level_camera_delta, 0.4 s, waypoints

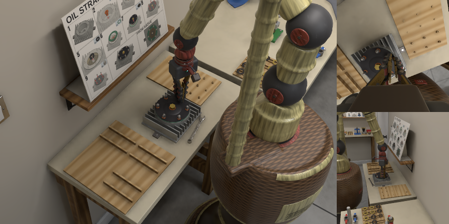R 82 1245 1126, 0 100 1, 85 0 53, 6. Camera 1329, 2 77 64, 100 -3 0

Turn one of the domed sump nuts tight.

R500499500500501500511
